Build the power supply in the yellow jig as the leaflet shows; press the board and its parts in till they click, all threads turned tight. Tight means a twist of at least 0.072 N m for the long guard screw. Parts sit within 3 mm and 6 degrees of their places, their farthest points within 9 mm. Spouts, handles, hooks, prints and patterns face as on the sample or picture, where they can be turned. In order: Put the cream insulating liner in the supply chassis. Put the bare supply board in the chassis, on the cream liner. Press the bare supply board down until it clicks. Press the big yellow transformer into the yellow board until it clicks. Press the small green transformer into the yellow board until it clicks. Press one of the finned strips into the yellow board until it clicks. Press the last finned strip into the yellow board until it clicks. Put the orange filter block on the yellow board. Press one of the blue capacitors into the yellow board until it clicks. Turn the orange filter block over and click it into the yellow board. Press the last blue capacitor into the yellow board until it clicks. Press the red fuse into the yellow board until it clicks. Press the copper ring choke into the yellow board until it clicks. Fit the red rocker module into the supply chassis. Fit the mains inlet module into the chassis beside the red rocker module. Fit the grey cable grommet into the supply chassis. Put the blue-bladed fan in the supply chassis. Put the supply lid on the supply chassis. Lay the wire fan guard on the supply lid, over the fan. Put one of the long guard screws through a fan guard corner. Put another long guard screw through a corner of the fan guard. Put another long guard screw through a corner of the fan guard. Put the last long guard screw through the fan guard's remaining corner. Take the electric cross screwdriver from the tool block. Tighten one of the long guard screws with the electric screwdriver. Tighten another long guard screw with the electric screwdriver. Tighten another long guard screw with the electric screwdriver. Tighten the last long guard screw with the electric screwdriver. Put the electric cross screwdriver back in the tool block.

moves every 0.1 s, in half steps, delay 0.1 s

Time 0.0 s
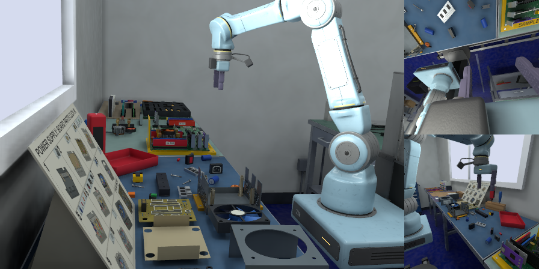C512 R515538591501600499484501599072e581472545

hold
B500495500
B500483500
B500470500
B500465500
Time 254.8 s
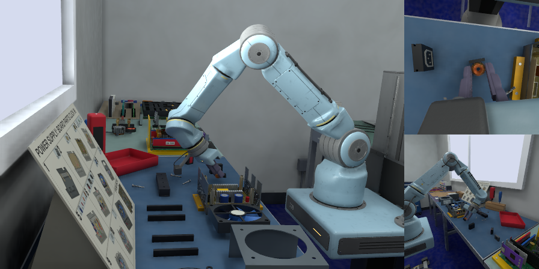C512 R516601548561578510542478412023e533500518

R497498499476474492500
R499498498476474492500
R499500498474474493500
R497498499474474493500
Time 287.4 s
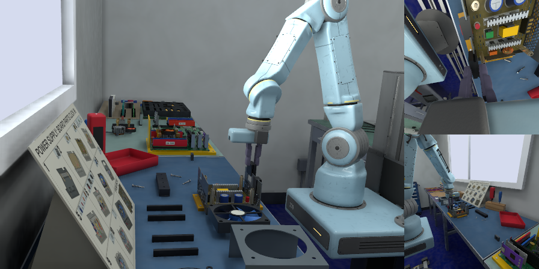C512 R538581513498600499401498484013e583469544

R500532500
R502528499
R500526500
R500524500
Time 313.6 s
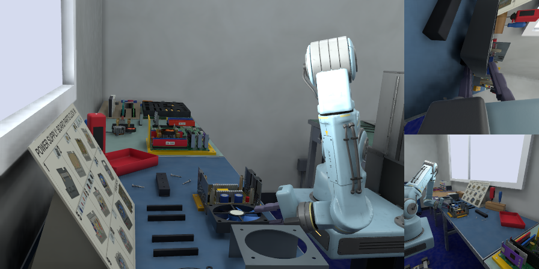C512 R536603468414534539463407499028e566507466

R500498500500500500508
hold
hold
hold
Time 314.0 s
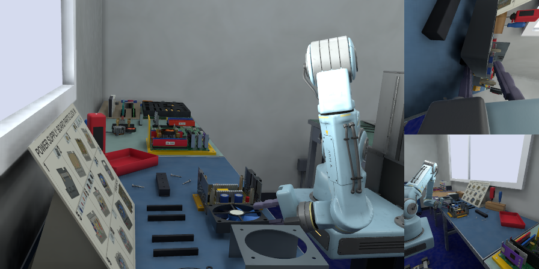C512 R536603468414534539463407499037e566506466

R500502500
R503502501
R514500502
R527500505
R531500505e505500496
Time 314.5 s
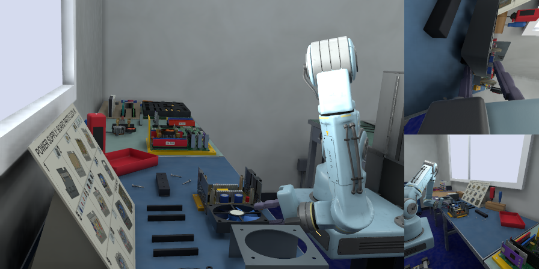C512 R537603468414534539463407499036e567507465

R525498506
R513498505
hold
hold
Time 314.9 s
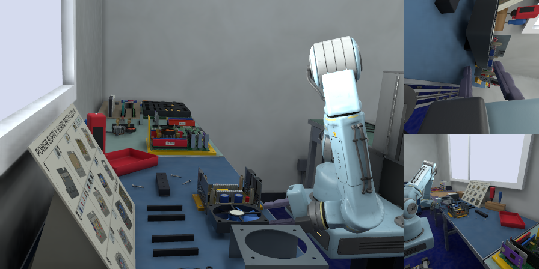C512 R542602469414534538463407499036e568507464

hold
hold
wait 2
R500490500501500497500
R500482500502500495500
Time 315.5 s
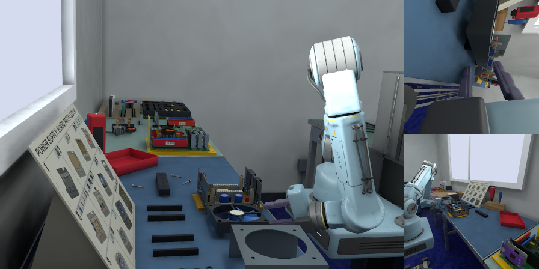C512 R542602469414534539463407499036e568507464

R500486500502500495500
R499498498500500496500
R499510498500500496500
R500518500500500496500
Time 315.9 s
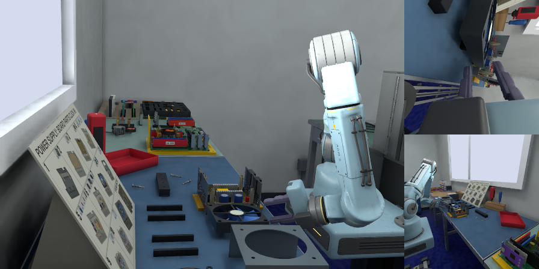C512 R542600469416537539460409499037e568504467

R500514500
hold
hold
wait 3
R488502497
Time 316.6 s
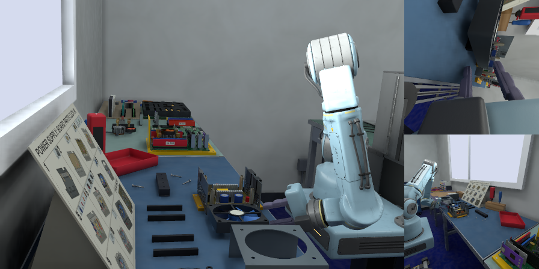C512 R542603469416538539458409499036e567505467

R476502496
R474502497
R481500498
R485500496
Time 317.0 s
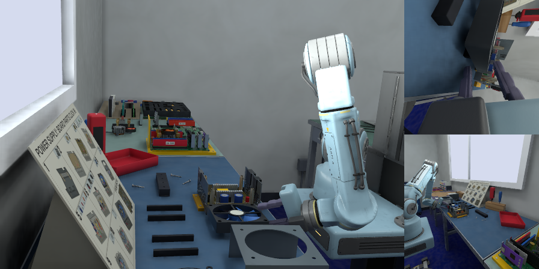C512 R538603469416538539458409499036e565505467

R488500497
R493500499
hold
hold
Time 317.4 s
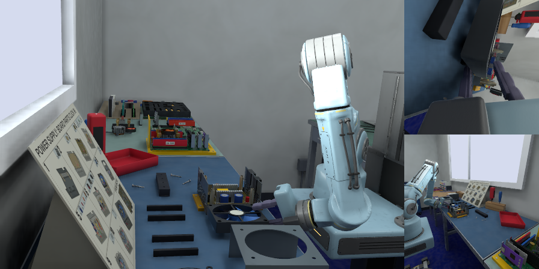C512 R536603468416538539458409499036e564505468

R500500500500500500463
hold
hold
hold
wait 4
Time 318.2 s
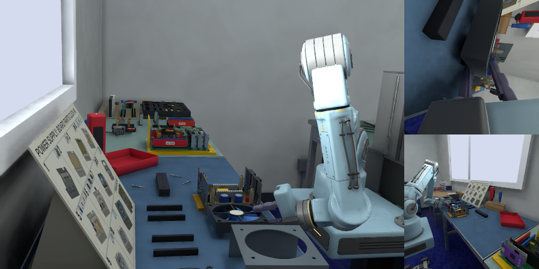C512 R536603468416538539458409499030e564505468

hold
hold
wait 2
R500500500
R500498500500500500510
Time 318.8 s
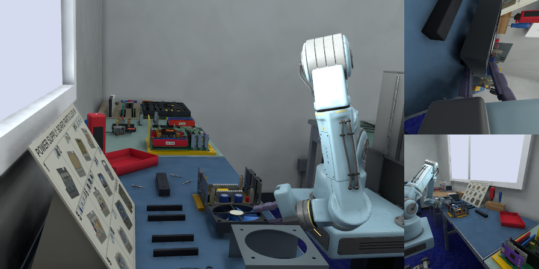C512 R536603468416538539459409499029e564505468

R500498500500500500507
hold
hold
hold
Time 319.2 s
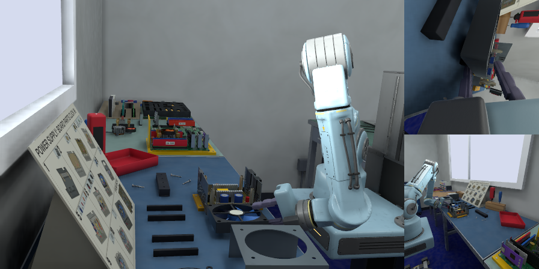C512 R536603468416538539459409499037e565505468

R500502500
R503502501
R514502502
R527500505
R531498505502500499500
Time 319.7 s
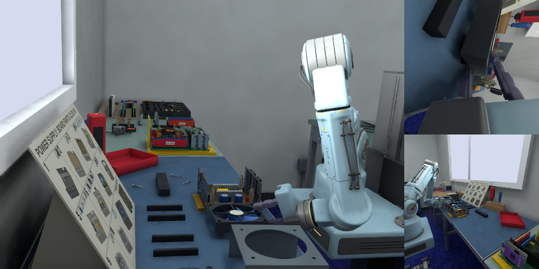C512 R537603469416538539459409499036e565505467

R524498504501500497500
R514498502
R505500502500500500500
hold
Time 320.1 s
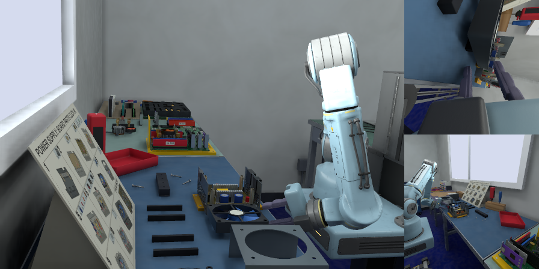C512 R542603469416538539458409499036e567505467

hold
hold
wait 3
R488500497500500504500
R475502494498500510500
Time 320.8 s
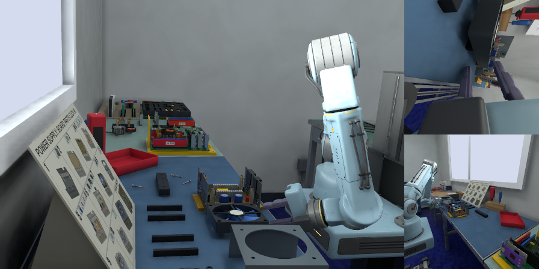C512 R542603469416538539458409498036e567505466

R473502495
R481500498499500503500
R486500498
R488502497
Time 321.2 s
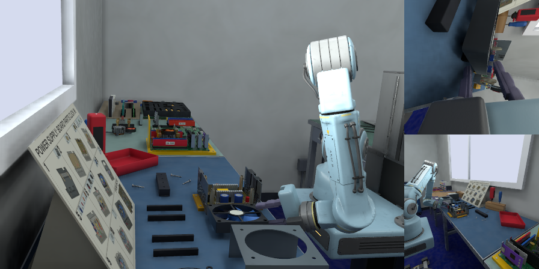C512 R537603469415535539462407499036e566506466

R492500497
hold
R500500500
R501500502501500502463
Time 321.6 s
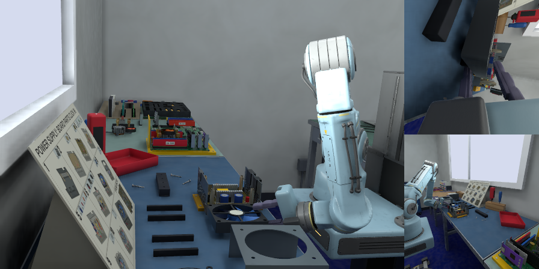C512 R535603468415535539462407499036e566506466

hold
R500500500500500500500
hold
hold
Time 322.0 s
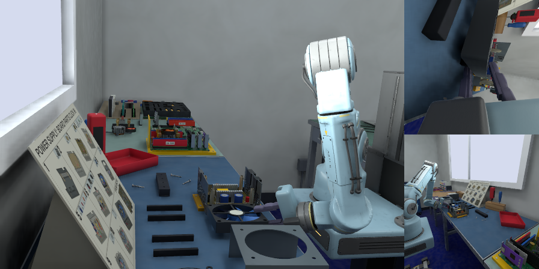C512 R536603468414534539463407499029e566507466

hold
hold
hold
R500488500
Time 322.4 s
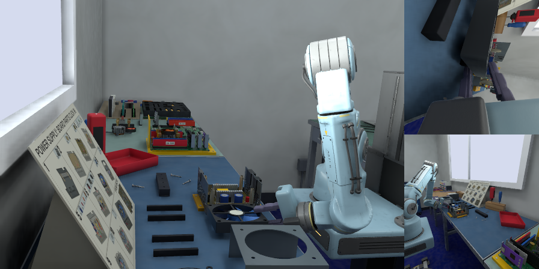C512 R535603468414534539463407499028e566507466

R500474500
R500468500
R500468500
R500468500
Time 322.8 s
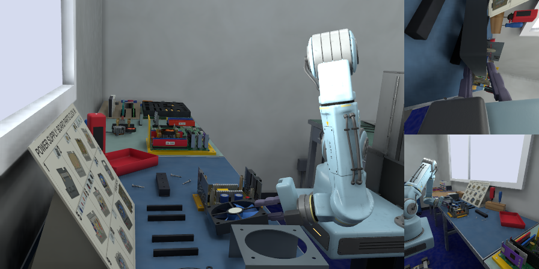C512 R535598468414534539462407499025e567503469

R500470500
R500482500
hold
hold
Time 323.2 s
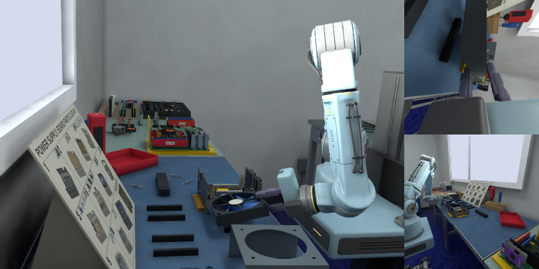C512 R536593468415534539462407499025e570498472

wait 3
R500472500e503480521
R500442500
R499422503498502501500
R500418500
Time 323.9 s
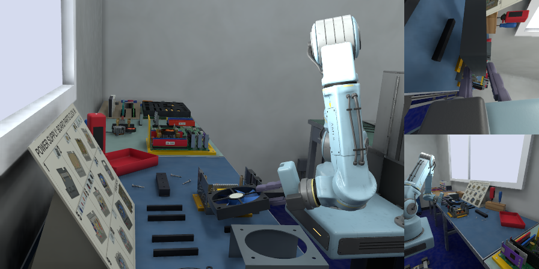C512 R535587468415534539462407499025e571493477

R498434501497502499500
R497458504496504497500
R495474504496508495500
R496482506496510495500
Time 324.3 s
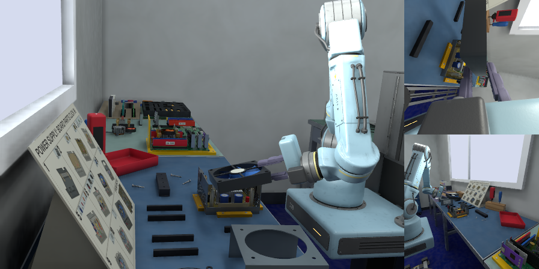C512 R535573469416537540461408502025e577483488

R496486506495512494500
R496488506495512494500
R495490504495510494500
R495494504496510495500
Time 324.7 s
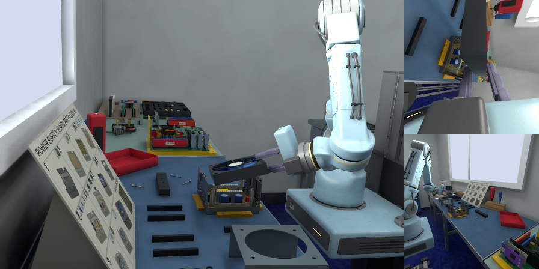C512 R534570470421542545457410509025e578481492

R493492508493516495500
R493492512491524491500
R491494513489530487500
R488496517491532486500
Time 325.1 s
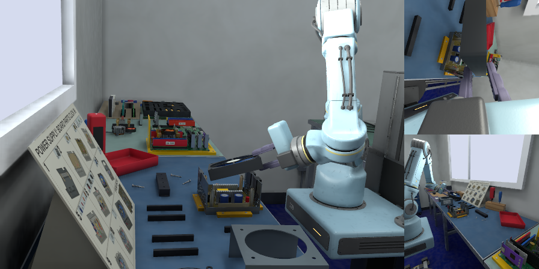C512 R533569472430549552454413519025e577480495

R488496517493534490500
R488496517496536491500
R490496516498538492500
R488496517498540492500
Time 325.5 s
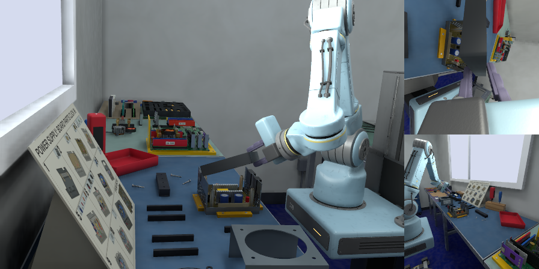C512 R531568475450557565454419536025e573480497

R488500517502540495500
R488502517505538496500
R490506516507538497500
R490510516510538497500
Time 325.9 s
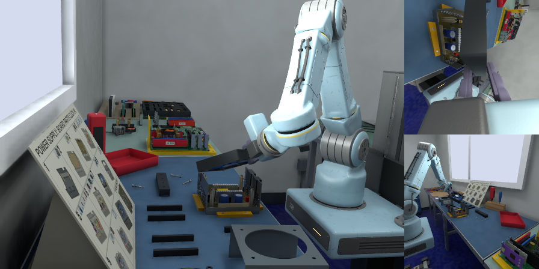C512 R528568479474559576463421548025e567483495

R489512514513536498500e460530482
R490510516515536499500
R488510517516534501500
R489512514518534500500
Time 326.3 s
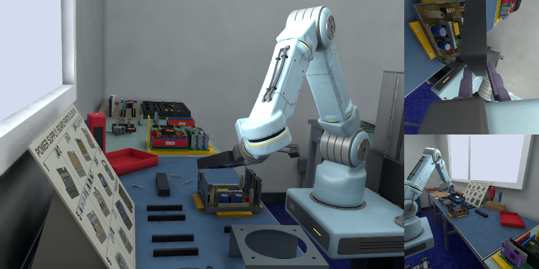C512 R526570482498552585476417550025e559490492

R489514514521532501500
R489518514525530501500
R489518514526530503500
R488518512528528502500
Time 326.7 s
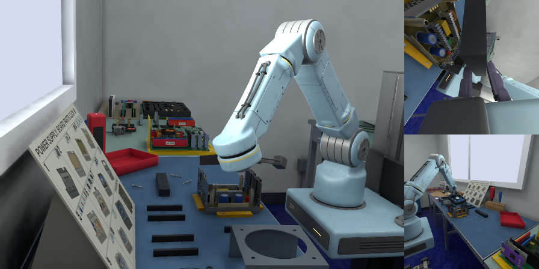C512 R524573485519538590487410541025e553498486

R490520512526522503500
R491520509523518502500
R495514507516512501500
R495512504510506502500
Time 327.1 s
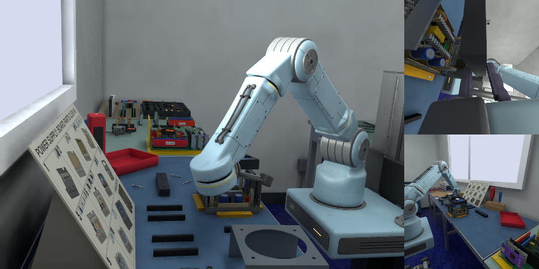C512 R522577488535521591495403525025e548508479

R497516504509504500500
R497520504509506500500
R499514503507504501500
hold
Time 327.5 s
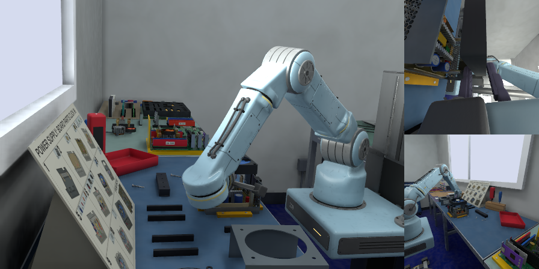C512 R521581489539515591496402518025e545513476

R500500500
hold
hold
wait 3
R500514500
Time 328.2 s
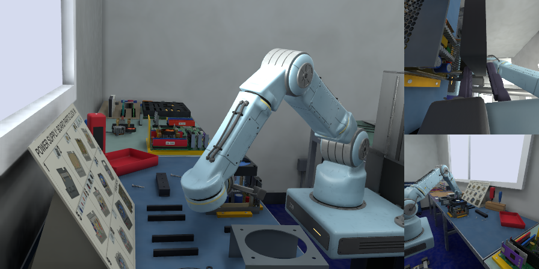C512 R521581489539514591497401517025e545514476

R500530500503500501500
R500538500504500500500
R500534500
R498522501
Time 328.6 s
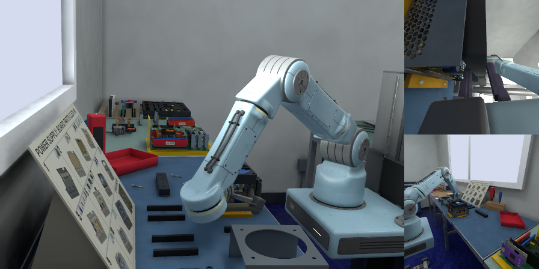C512 R521587489539513591497401515025e543517475

hold
hold
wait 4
R503504501
R503508501
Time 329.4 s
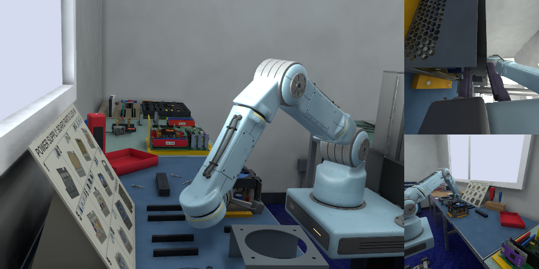C512 R521589489539513591497401515025e542519475

R500508500
R500506500
R500504500
hold
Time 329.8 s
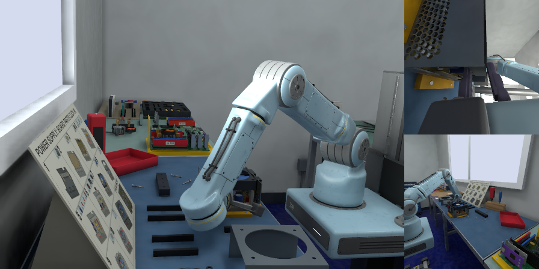C512 R521591489539513591497401515025e541520475

hold
hold
R500500500500500500511
hold
hold
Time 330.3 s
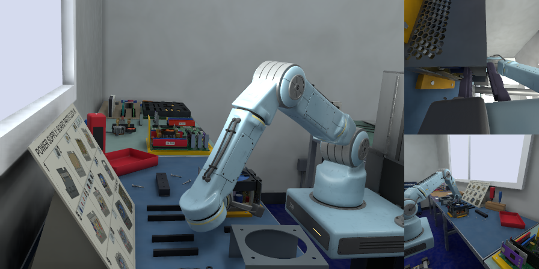C512 R521591489539513591497401515026e541521475

hold
hold
hold
R503496488e501502497
R504486476
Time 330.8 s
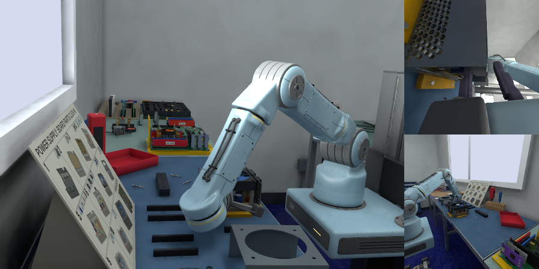C512 R521591489539513591497401515036e541521475

R503466479
R504446485496500502500e538466491
R508450470485500501500e543460492
R511464446472500502497e535464499
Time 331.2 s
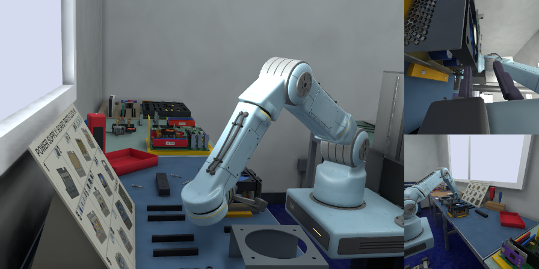C512 R522584485539514591497401516036e545517473

R512482429467498505500e520474504
R514496429465496506500
R514504424464496504500
R514504420462496505500
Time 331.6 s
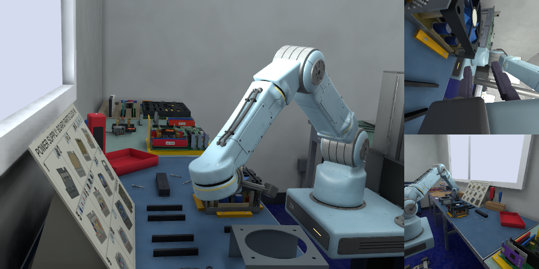C512 R524580471537535586500408538033e551511473

R515504417461496506500
R515504421462494505500
R515504421462494505500
R514504420461494508500
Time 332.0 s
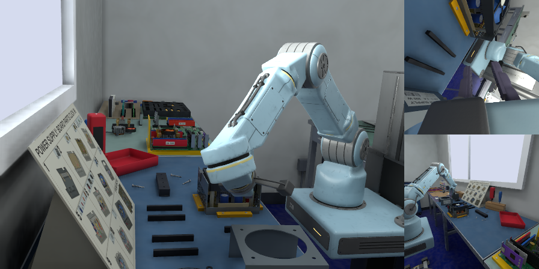C512 R527581454532560574502422562033e553509473

R514502418461492508500
R514502418463492507500
R514502415462492509500
R514502418462492509500
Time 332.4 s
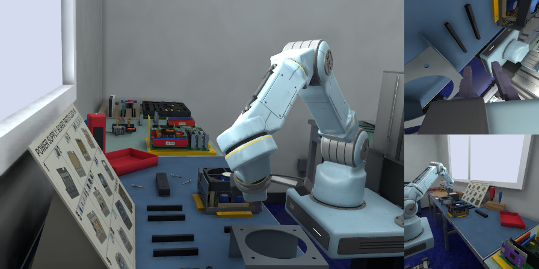C512 R529582436525579556502442581033e555508472

R514500418464490509500
R512500419465490510500
R514500420463490511500e505498497
R512500419463490511500e504498498
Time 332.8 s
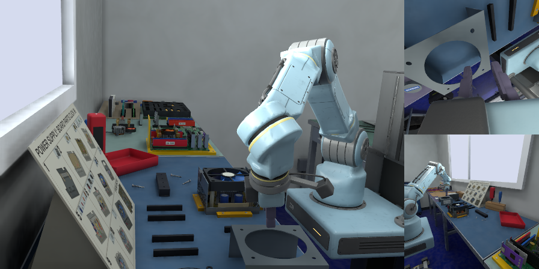C512 R532582418515593534499466594033e558508470

R510500420466490512500
R513500425468492511500
R511500439474492510500
R506498457481494507500
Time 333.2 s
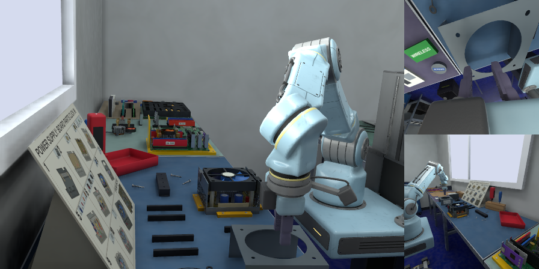C512 R535582400505599510494491599033e559508469

R502500477489496505500
hold
hold
hold
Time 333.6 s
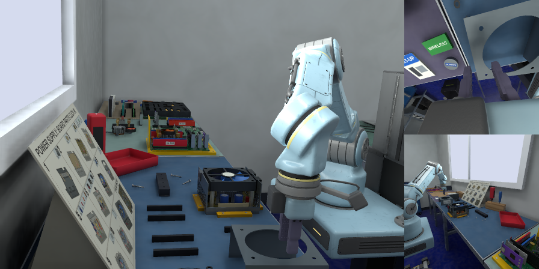C512 R535582394500600501491499600033e560508468

hold
R500500500
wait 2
R500520500
R498538501500502500500
R498540501
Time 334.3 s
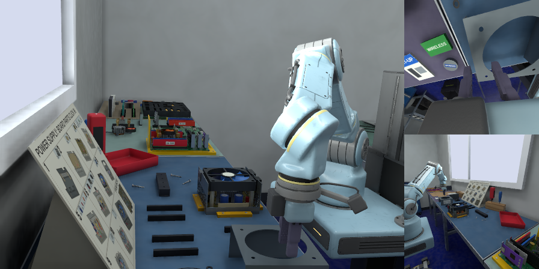C512 R535584394500600501492499600033e560508468

R501526502
R499514503
R498504505
hold
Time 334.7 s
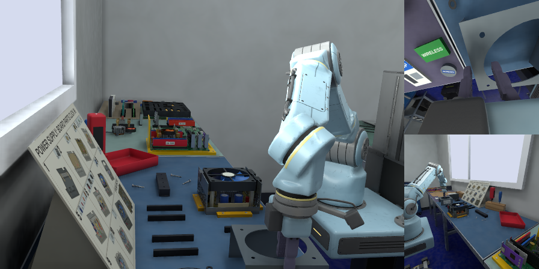C512 R535590395500600501492499600033e559510467

hold
hold
R500500500500500500467
hold
hold
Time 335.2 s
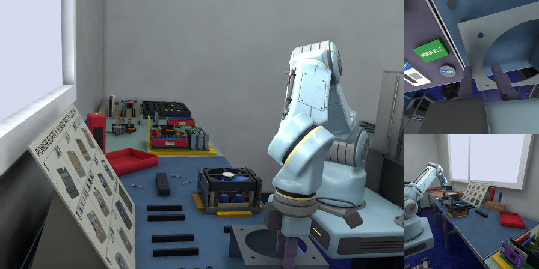C512 R535589395500600501492499600032e559509468

hold
hold
hold
hold
